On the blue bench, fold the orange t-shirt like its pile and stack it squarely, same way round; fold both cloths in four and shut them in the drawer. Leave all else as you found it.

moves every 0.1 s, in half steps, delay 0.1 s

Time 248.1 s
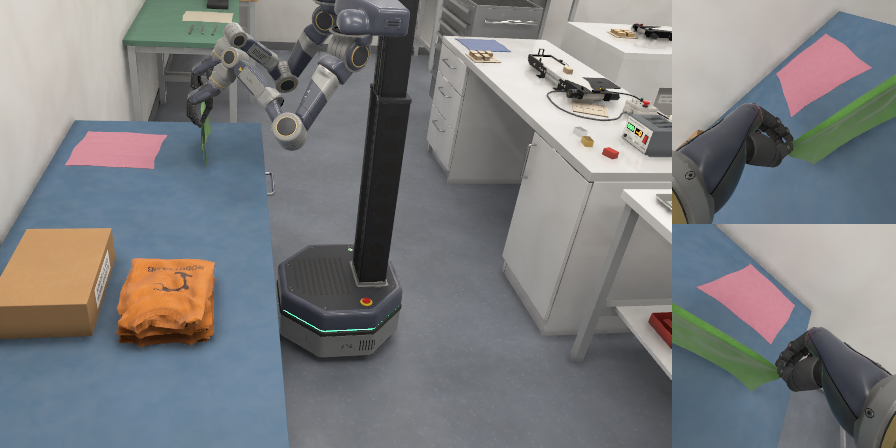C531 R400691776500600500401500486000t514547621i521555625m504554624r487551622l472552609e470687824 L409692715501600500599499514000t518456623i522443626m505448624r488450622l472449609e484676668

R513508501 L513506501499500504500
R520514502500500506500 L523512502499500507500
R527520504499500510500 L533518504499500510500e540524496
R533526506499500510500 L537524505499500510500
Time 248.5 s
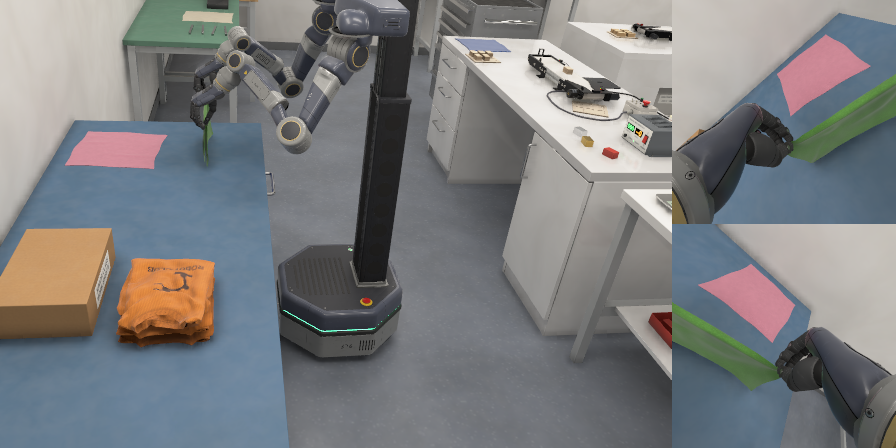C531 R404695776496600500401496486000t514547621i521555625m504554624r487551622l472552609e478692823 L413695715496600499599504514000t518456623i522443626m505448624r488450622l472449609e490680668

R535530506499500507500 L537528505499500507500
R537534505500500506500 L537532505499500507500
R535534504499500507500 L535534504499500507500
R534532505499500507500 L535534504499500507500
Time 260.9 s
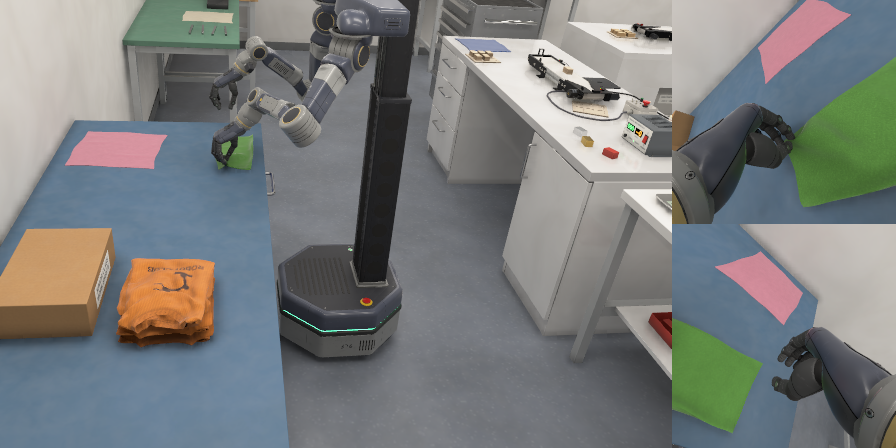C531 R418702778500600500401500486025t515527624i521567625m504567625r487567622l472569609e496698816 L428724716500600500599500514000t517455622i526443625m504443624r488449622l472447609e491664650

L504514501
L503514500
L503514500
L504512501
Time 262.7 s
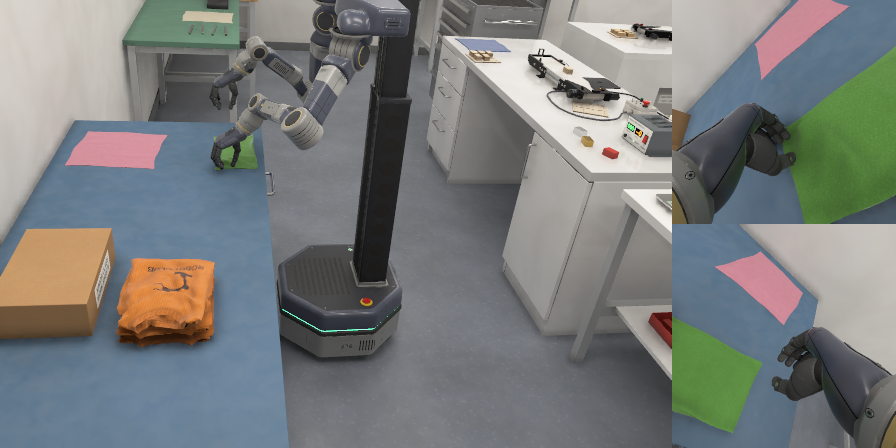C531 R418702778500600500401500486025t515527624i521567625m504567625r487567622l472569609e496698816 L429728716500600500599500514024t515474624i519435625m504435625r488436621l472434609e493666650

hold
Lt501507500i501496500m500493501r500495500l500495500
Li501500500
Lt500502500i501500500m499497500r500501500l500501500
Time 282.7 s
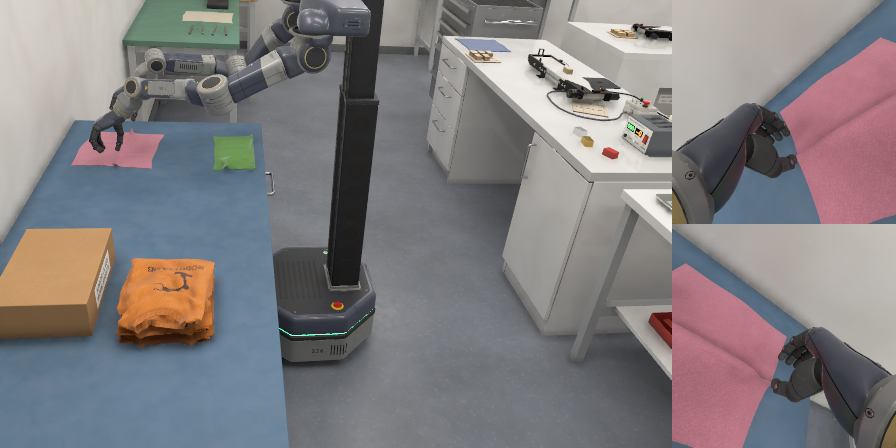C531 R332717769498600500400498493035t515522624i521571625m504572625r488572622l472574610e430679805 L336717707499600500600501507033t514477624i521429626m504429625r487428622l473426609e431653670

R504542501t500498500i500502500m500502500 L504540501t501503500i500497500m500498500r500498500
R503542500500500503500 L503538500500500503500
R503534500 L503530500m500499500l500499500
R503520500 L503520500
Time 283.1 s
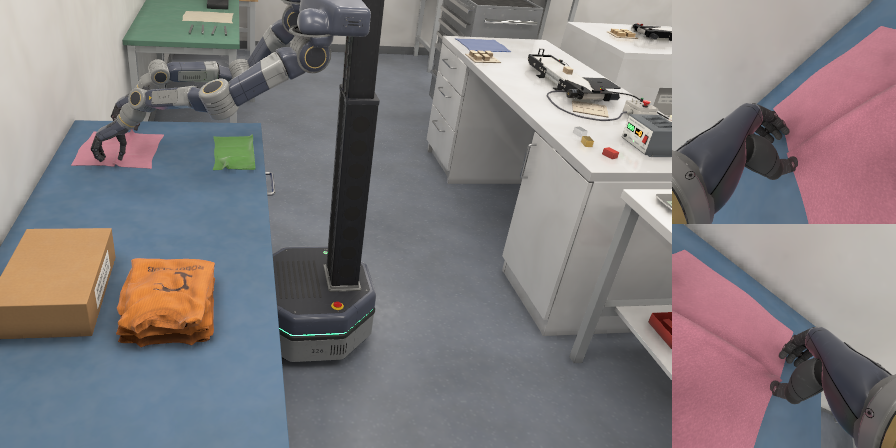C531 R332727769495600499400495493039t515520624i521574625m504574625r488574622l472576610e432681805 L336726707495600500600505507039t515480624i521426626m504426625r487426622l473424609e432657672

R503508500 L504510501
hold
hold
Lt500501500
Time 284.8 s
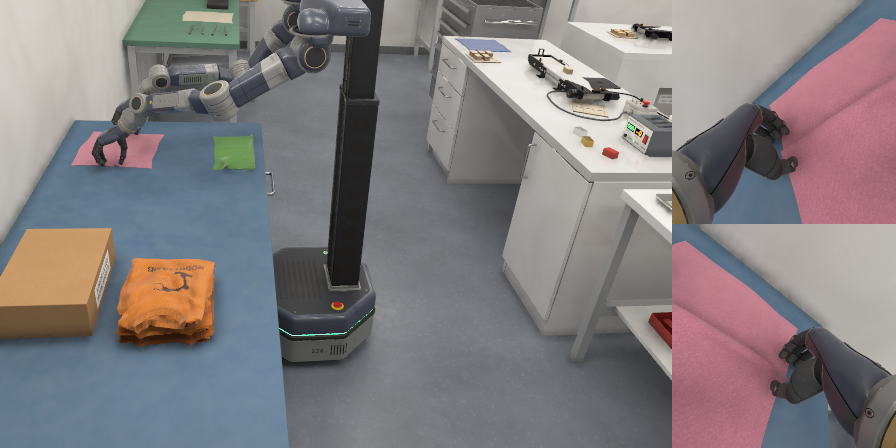C531 R332728769495600499400495493035t515523624i521572625m504574625r488570622l473572610e432682805 L336728707495600500600505507034t515477624i521428625m504427625r487430622l472428609e433658672

Rt500501500i500498500m500497500r500500499l500500499 Lt500499500i500502500m500502500r501500500l500500499
R501500501t500503500i500498500m500499500r500497500l500497500 Lt500497500m500501500r500504500l500504500
Rt501509498i500495499m500498499r500497500l500497500 Lt500491498i499505499m500503499r500503500
Rt500502500i500499500m500499500r500497500l500497500 Lt500498500i500501500m500501500
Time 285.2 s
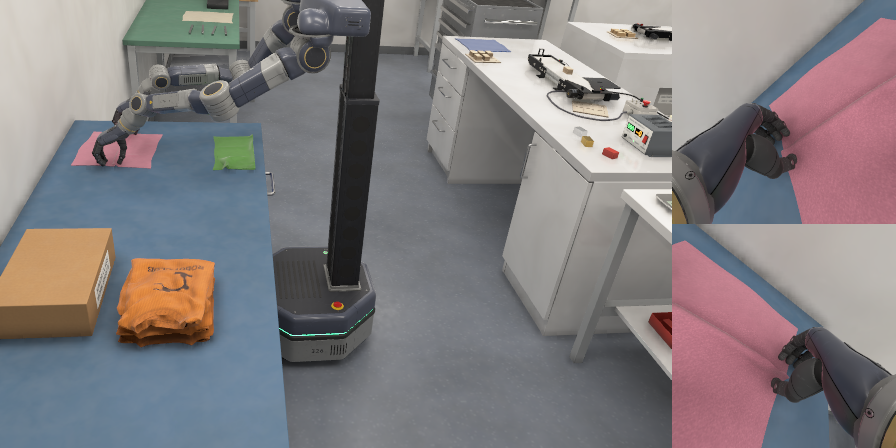C531 R332729769495600499400495493029t515527624i521569625m504571625r488568622l472570609e432682805 L336728707495600500600505507028t515474624i521431625m504429625r488432622l472431609e433658672

Rt500507499i500496500m500497500r500497500l500497500 Lt500493499i500504500m500503500r500503500l500502500
Rt499496501i500502501m500501501 Lt500504501i500498500m500499500r500501500
Rt500505499i500496499m500498499 Lt500495500i500503500m500502500r500502500l500502500
Rt501513497i500493498m500496499r500498500l500498500 Lt500504501i500499500r500497500l500498500
Rt501517495i500491497m500495498 Lt500498500i500502500m500501500r500502500l500502500
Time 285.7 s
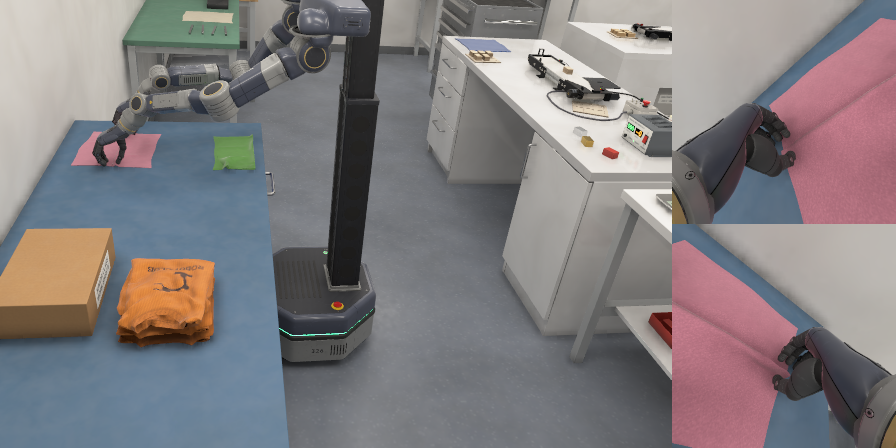C531 R332729769495600499400495493022t515531623i521566625m504569625r488565622l472567609e432682805 L336728707495600500600505507022t515470624i521433625m504431625r488435622l472433609e433658672

Rt501514495i500492498m500495499r500498500l500498500 Lt500502501i500501501m500502501r500499500l500499500
Rt501508497m500496499r500498500l500498500 Lt500496499i500502500m500501500r500503500l500503500
Rt499488505i500507503m500503502r500499500 Lt501488497i500505499m500503499r500502500
Rt499494503i500504501m500502501r500499500 Lt500499500i500502500m500501500r500504500l500504500
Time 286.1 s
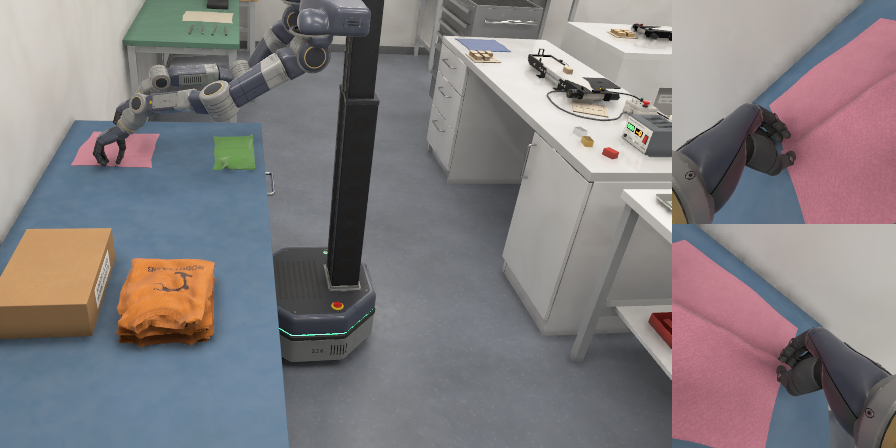C531 R332729769495600499400495493002t516545619i521559623m504563623r488563622l472565609e432682805 L336728707495600500600505507020t515469624i521435625m504433625r488435622l472434609e433658672

Rt500503500i500498500m500499500r500498500l500499500 Lt500496499i500504499m500502500r500503500
Rt501511496i500493498m500496499l500498500 Lt499505502i500499501m500499501
Rt501509497i500495499 Lt500495499i500503499m500502499r500502500l500501500
Rt499486504i500504502m500499501r500502500l500502500 Lt500505501i500498500m500499500r500499500l500499500
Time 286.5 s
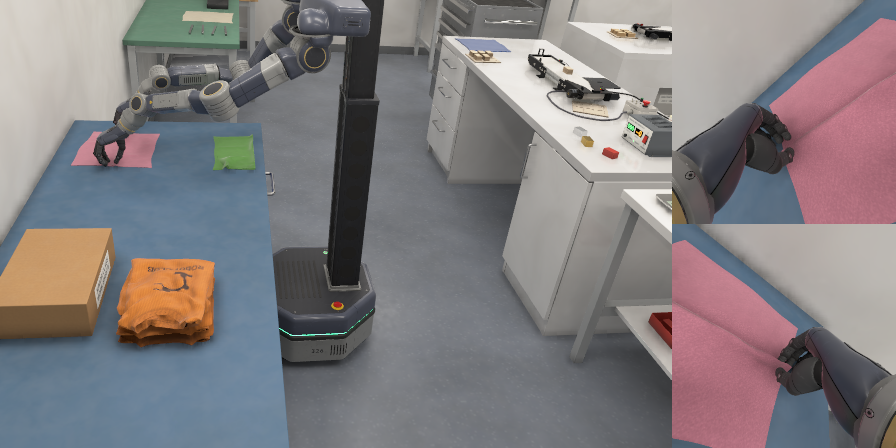C531 R332729769495600499400495493002t516545620i521559623m504563624r488561622l472563609e432682805 L336728707495600500600505507015t515466623i521438625m504434625r488439622l472437609e433658672

Rt499482504i500505502r500503500 Lt500504501i500499500m500502500r500497500l500497500
Rt499483504 Li500498501m500502501r500497500
Rt499494501i500501500
Lm500501500
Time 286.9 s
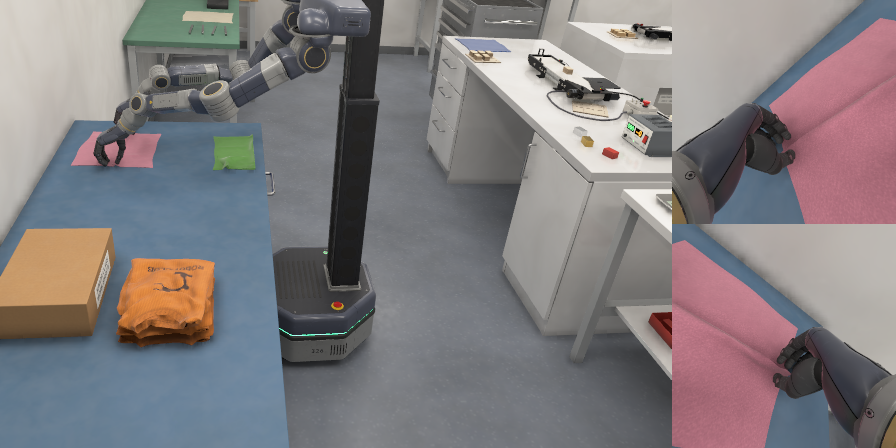C531 R332728769495600499400495493019t515529624i521564625m504563625r488564622l472565609e432682805 L336728707495600500600505507018t515469624i521437625m504436625r488437622l472434609e433658672

hold
Rt500503500i500499500r500494500l500495500 L503500500t500501500i500499500m500499500r500499500
R503502500t501509498i500496499m500499500 L503502500
Rt500503499i500499500m501500500 L503504500t500499500i500501500m500501500r500501500l501501500
Rt501509498i500496499m500498500l501498500 L503506500
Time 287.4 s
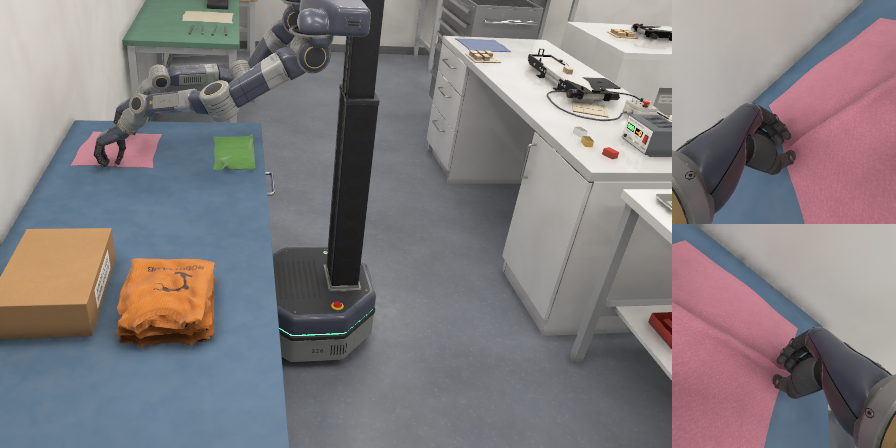C531 R332729769495600499400495493013t515534624i521561625m504562625r488559622l472561609e432682805 L336728707495600500600505507018t515470624i521436625m504436625r487436622l472434609e433658673

Rt500500501i500501500m500499500
R500502500t501507498i500496499m500498499 Lt500499500
Rt501514495i499493498m500496498r500499500l500499500 Lt500499500
Rt501513495m500496499
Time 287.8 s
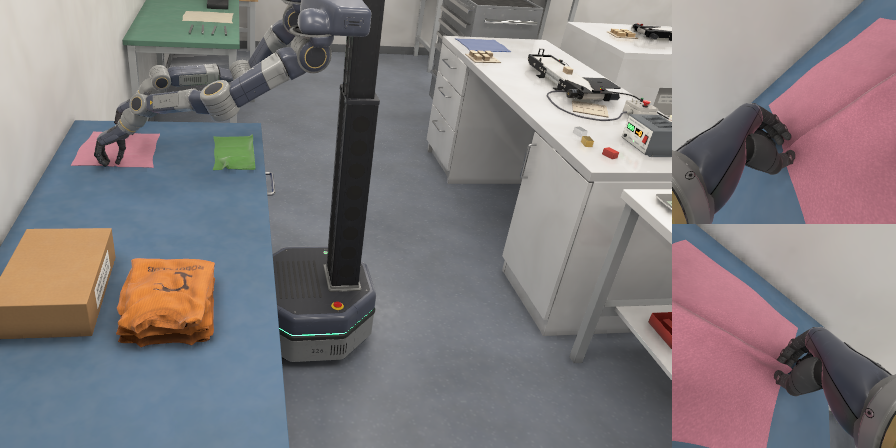C531 R332729769495600499400495493006t516539622i521559624m504561624r488558622l473560609e432681805 L336728707495600500600505507016t515469624i521438625m504438625r488437622l473435609e432658673

R500502500t500507498i500496499l500499500
Rt500503499i500497499r500499500l500499500 L503504500
R501502501t500501500i500498500m500500501r500498500l500498500
R503504500t500499501i500499500
Rt500497501
Rt500497501r500499500l500499500
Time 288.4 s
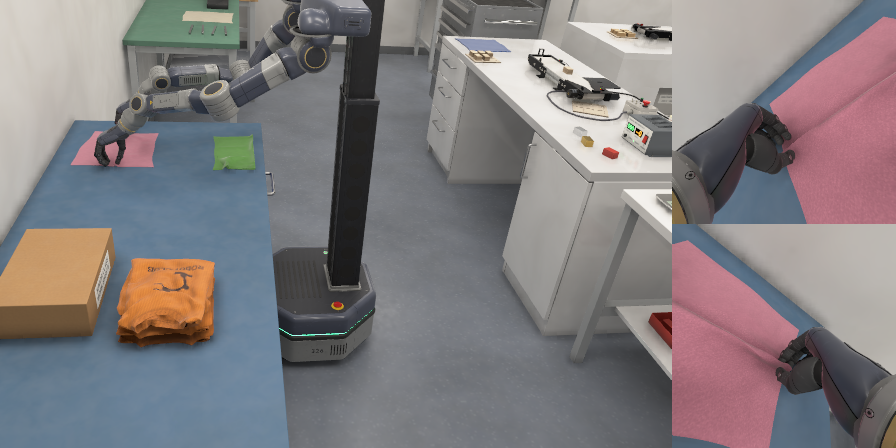C531 R332729769495600499400495493001t515542622i521557624m504558624r488555622l472557609e432682805 L336728708495600500600505507016t515468624i521438625m504438625r488437622l473435609e432658673

Rt500496501i500500501 Lt501498500i500502500m500501500r500506500l500506500
Rt500495502i500501501m500501501r500502500l500502500 L501506499t501491498i500505499m500503499
Rt500494502r500504500l500504500 Lt502484495i500509497m500505498
R501504501t500494502i500502501m500501501r500505500l500505500 L503504500t502484495i500508497m500505498r500503500l500503500
Rt500498501i500499500r500497500l500497500 Lt502487495i499507498m500504499
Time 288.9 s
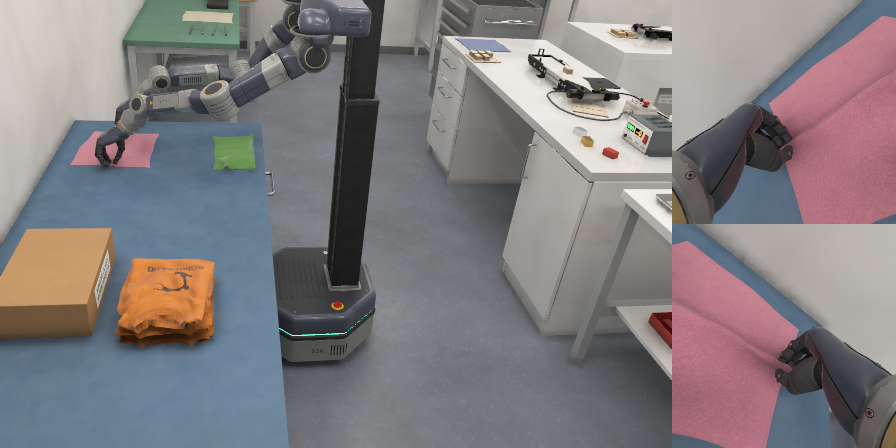C531 R332729769495600499400495493003t515540623i521558625m504558625r488558622l472560609e432681805 L336729707495600500600505507001t516458622i521443624m504441624r488443622l473441609e432658673

R504504501t500504499i500496499m500499500l500495500 L503502500t501488495
Rt501510497i500493498m500497499r500495500 L503504500i499507498m500503499r500501500l500501500
Rt501508498i500495498r500497500 Lt501488495i500508497m500503499r500501500l500501500
Rt501505498l500499500 Lt501489496r500502500l500502500
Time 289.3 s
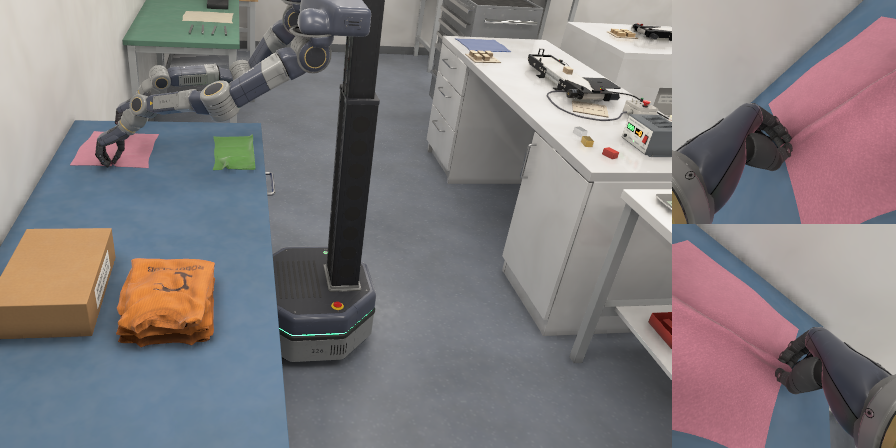C531 R332729769495600499400495493000t516542623i521556625m504557625r488553622l472555609e432682805 L336729708495600500600505507000t516457621i521443624m504443624r487445622l473443609e432658673

Rt500503499i500497499m500499500l500499500 Lt501491497i500507498
Rt501507497i500494498m500498499 Lt501488495i500508497m500503499
R501506501t501512496i499492498m500497499 Li499509497
Rt502515494i499490496m500496498 L503506500t501487495
hold
Rt502516493i500490496m500496498r500499500l500499500 Lr500501500l500501500
R501504501 Li500510497m501503500
hold
Lt501486494m501503499
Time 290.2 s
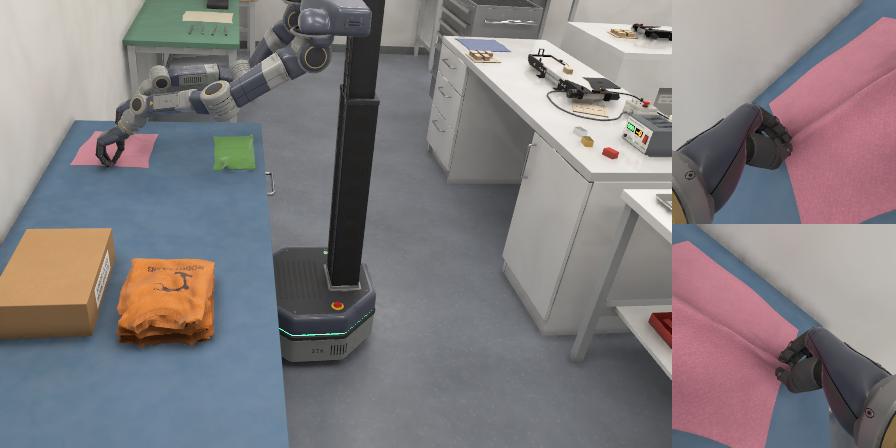C531 R332729769495600499400495493000t516543622i522556625m504555624r488551622l472553609e432681805 L336729707495600500600505507000t516457622i521444625m504445624r487447622l472445609e432658673

R503504500 L503506500i500511496m500503499r500501500l500501500
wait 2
Lm500503499
hold
R503500500 L503502500
R503492500 L504494499
R503480500 L506482500
R503466500 L506468500i498511496
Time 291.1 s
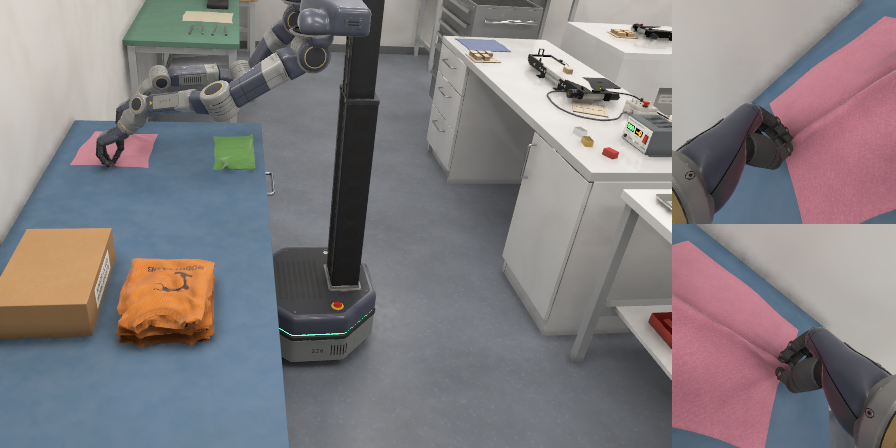C531 R332728769495600499400495493000t516543622i522556625m504554624r488551622l472553609e432682805 L336728707495600500600505507000t517457622i522444625m504446624r487448622l472446609e433658672

R503454500 L506456500t501486494m500503499r500501500l500501500
R504448501500498500500 L506450500499498499500
R504448501 L507448501
R506448500 L508446500500498500500t502485494
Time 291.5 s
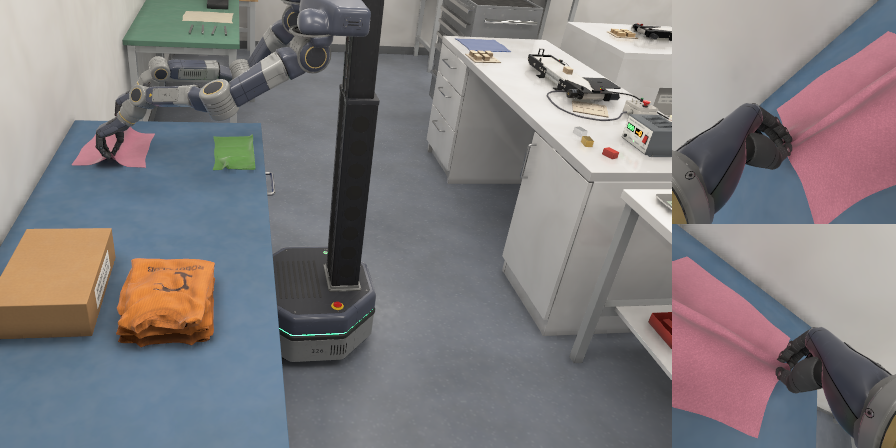C531 R333718769495600499400495492000t516543622i522556625m504554624r488551622l472553609e431680806 L337719707496600499600504507000t516457622i521443625m504447624r487449622l472447609e433654668

R506450500500498500500 L511448500e497476483
R506450500 L513450501
R508452500500498500500 L516454501500498500500i500512496
R514456500 L518456501
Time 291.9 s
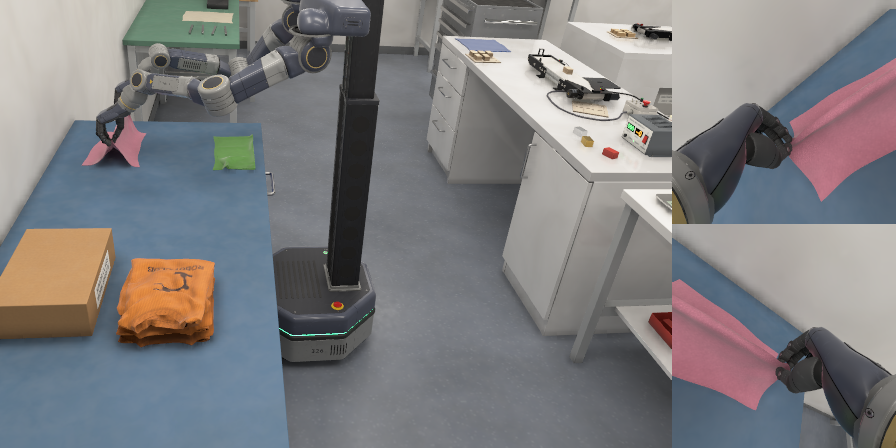C531 R333707769495600499401495491000t516543622i522556625m504554624r488551622l472553609e430679806 L339707707495600499600505508000t516456622i521443625m504447624r488449622l472447609e433650664

R518458501501496499500 L523458500500496500500r500501500l500501500
R523460500 L528458502i498513495
R527460501500498500500 L534460502500498500500e505484480
R533462504500496500500 L538462504500498500500m501503498
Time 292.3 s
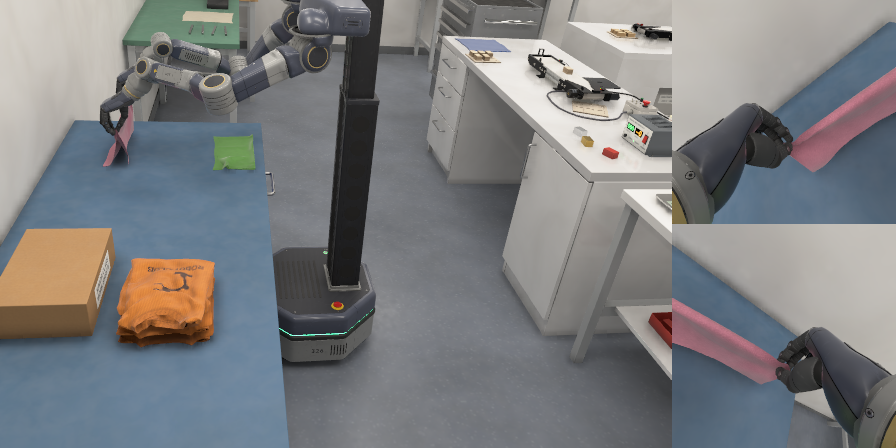C531 R337698769495600500401495489000t516543622i522556625m504554624r488551622l472553609e430679807 L344698708495600499599505511000t516456622i521443626m504447624r487450622l472448609e435647659

R535466504 L541466504500496497500t502485494
R534470502500498500500 L540470502
R530476501500498500500 L534476502500498500500
R521484501 L524484501m500504499
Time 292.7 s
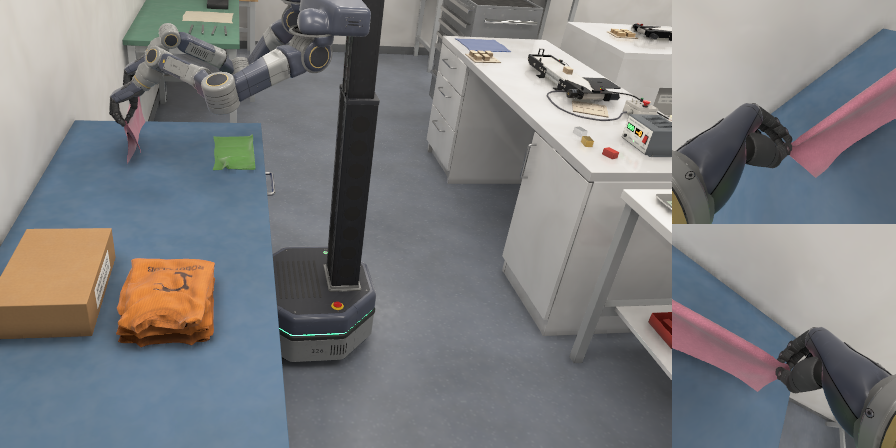C531 R344691769495600499401495487000t516543622i522556625m504554624r488551622l472553609e431680808 L353691708495600499599505513000t516455622i521443626m504446624r488450622l472448609e437646655

R513490501 L516490501
R507496501
hold
Lr500501500
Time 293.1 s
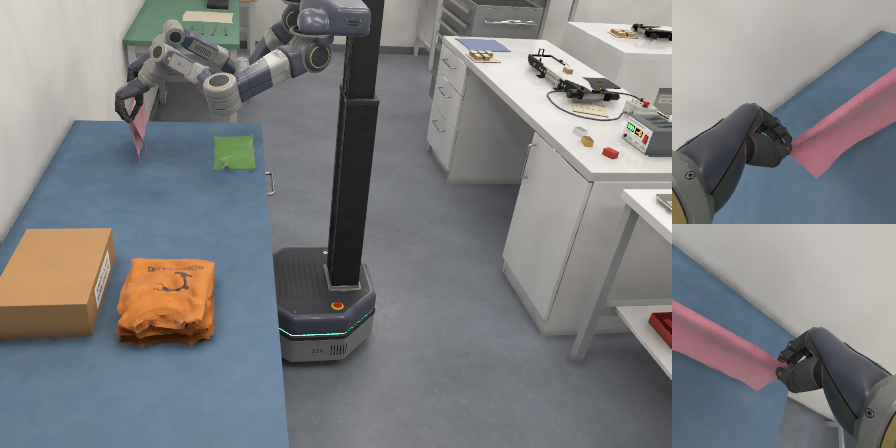C531 R347689770495600499401495487000t516543622i522556625m504554624r488551622l472553609e432681809 L355689708495600499599505514000t516455622i521443626m504447625r488450622l472448609e438645654

Ll500501500
R503498500500498500500
hold
R500498500500500500500
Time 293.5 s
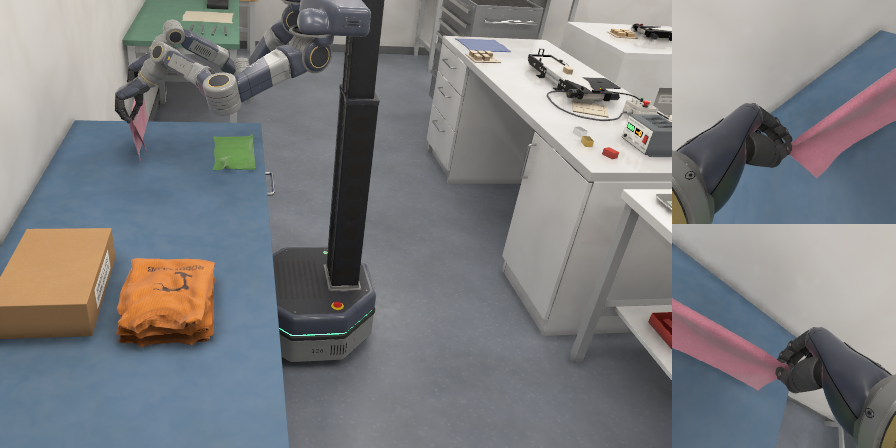C531 R347689770495600500401495486000t516543622i522556625m504554624r488551622l472553609e432681809 L355689708495600499599505514000t516455622i521443626m504447625r488451622l472449609e438645654

hold
hold
hold
hold
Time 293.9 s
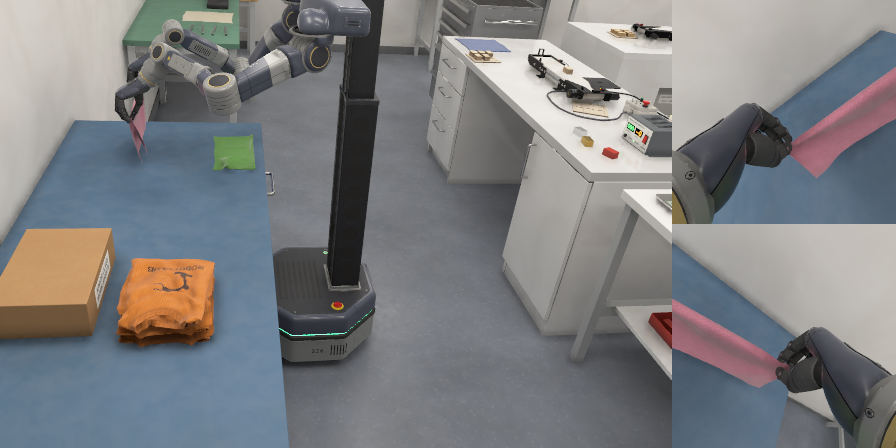C531 R346689770495600500401495486000t516543622i522556625m504554624r488551622l472553609e432680809 L355689708495600499599505514000t516455622i521443626m504447625r488451622l472449609e438645654

hold
hold
hold
hold
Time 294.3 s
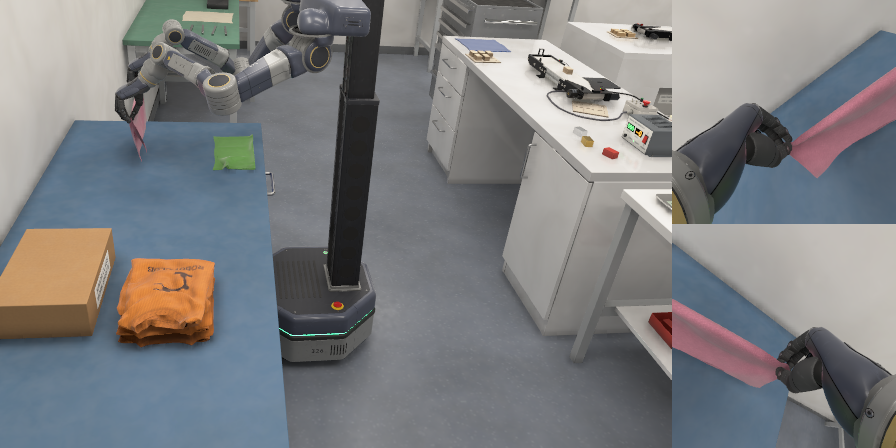C531 R346689769495600500401495486000t516543622i522556625m504554624r488551622l472553609e432680809 L355689708495600499599505514000t516455622i521443626m504447625r488451622l472449609e438645654

hold
hold
R510502501 L509502503
R517506503500500503500 L516506504500500503500
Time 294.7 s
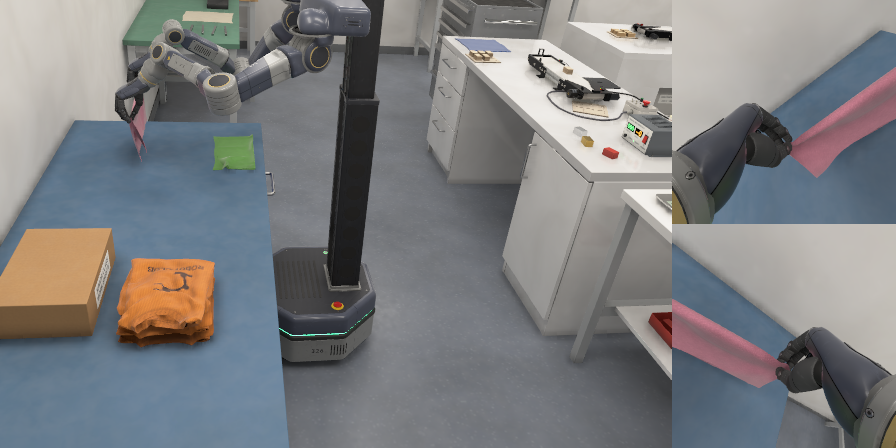C531 R347690770495600500401495486000t516543622i522556625m504554624r488551622l472553609e432681809 L356690709495600499599505514000t516455622i521443626m504447625r488451622l472449609e438646654

R523512505499500504500 L524512504499500504500e510506490
R528518505499500504500 L531518505499500504500
R535522504499498504500e537526511 L535520504500500506500
R538524504500498506500 L538522504500500506500
